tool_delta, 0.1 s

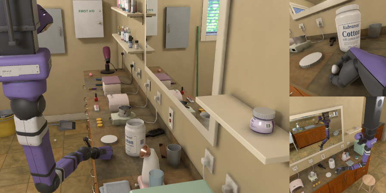R -233 912 1509, -11 64 76, 97 -11 23, 17, tips 20 21 122, 15 69 123, 6 37 87, -8 32 79, -18 32 70. Base. Camera 925, 0 35 94, 100 0 0

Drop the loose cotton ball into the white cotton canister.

R496499503500500500495t495503500i500498500m500500500r500500500l500500500
